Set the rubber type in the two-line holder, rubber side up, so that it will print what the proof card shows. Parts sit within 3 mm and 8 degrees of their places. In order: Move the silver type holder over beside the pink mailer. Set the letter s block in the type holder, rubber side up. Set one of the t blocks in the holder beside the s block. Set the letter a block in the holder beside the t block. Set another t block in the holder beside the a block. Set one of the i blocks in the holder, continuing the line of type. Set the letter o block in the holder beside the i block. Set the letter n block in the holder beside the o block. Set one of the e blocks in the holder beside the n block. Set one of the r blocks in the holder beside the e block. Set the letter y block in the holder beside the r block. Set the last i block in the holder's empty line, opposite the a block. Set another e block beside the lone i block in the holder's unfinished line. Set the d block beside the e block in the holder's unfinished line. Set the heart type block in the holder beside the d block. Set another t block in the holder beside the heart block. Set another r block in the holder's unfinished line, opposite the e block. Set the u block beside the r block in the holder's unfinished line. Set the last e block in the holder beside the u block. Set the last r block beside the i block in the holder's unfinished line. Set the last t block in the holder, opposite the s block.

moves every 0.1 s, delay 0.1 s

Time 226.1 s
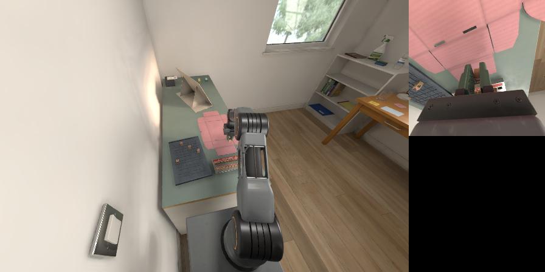C546 R544669405500600501600500491014e541573332 E489546

R523499460499548500500
R524501458500550500500
R523502458500550500500
R521505463499545500500
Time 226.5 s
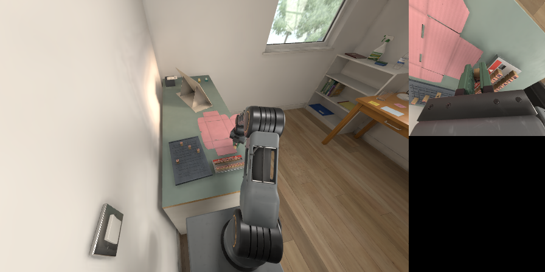C546 R554669387500600501569501427014e546562323 E489546

R518507469499538500500
R513506478500527500500
R507504487500516500500
R503502495500507500500
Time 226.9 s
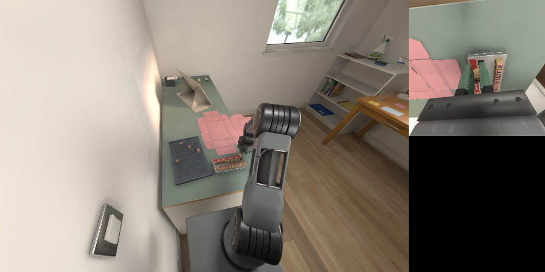C546 R561671375500600500525500403014e549559319 E489546

R501501499500502500500
hold
hold
R499505500
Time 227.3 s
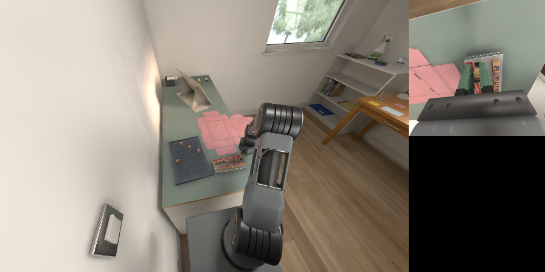C546 R562671375500600500521500402014e549559319 E489546

R499510500
R499512500
R500511500
R500509500
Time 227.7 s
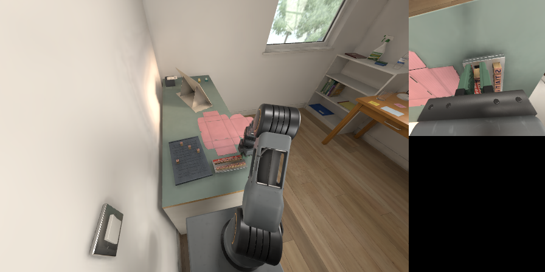C546 R561676374500600500522500402014e549562322 E489546

R500507500
R500507500
R500508499
R500505499
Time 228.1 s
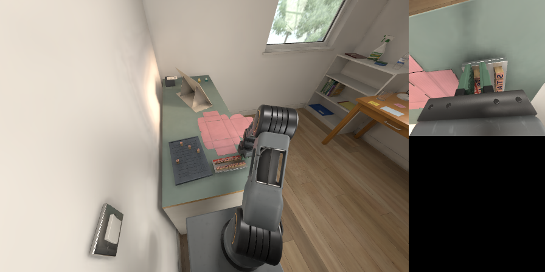C546 R561679374500600500522501402014e550564323 E489546

hold
hold
R500501500499500500510
R500501500499500500507
hold
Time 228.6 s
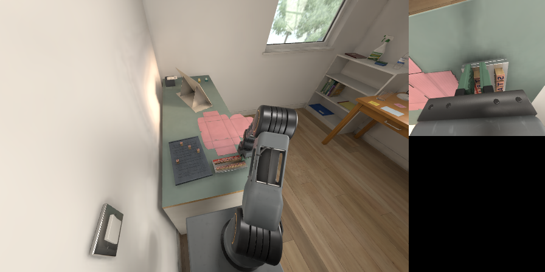C546 R561680375500600500522500402014e550564323 E489546

hold
hold
hold
R500494500
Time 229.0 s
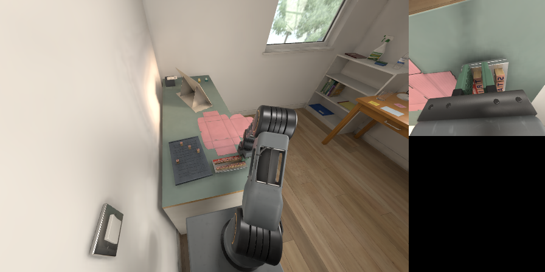C546 R561680374500600500522500402021e550564324 E489546

R500485500
R499480499
R498482499
R491477496500500500529
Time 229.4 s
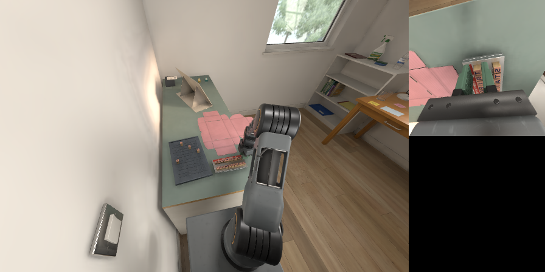C546 R561673374500600500522500402021e549560320 E489546

R481465491
R468456485500500500540
R455456480500500500540
R450464478500500500540
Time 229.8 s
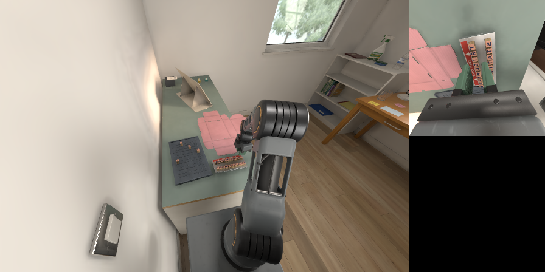C546 R548656368500600500522500402030e541548306 E489546

R452478478500500500540
R463490482499500500540
R475496488
R486499494
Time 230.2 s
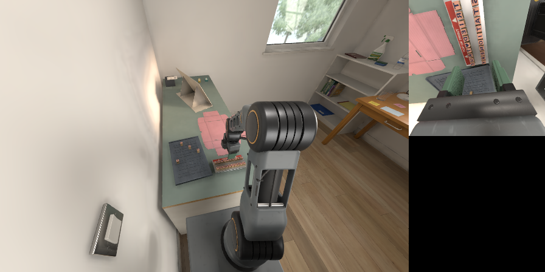C546 R532649360501600500522500402066e535544297 E489546

hold
R499501500500500501500
hold
hold
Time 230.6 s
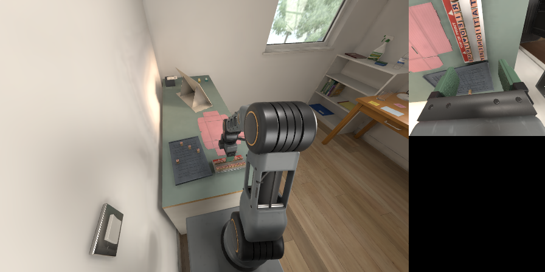C546 R530649359500600500522500402079e534543296 E489546

hold
hold
hold
hold
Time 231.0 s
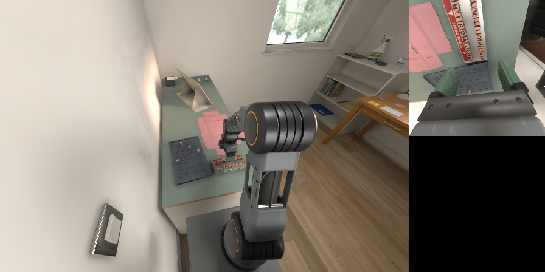C546 R530649359500600500522500402079e534543297 E489546

hold
hold
hold
hold
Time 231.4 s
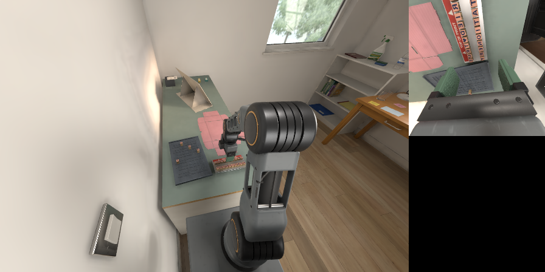C546 R530649359500600500522500402079e534543297 E489546

done
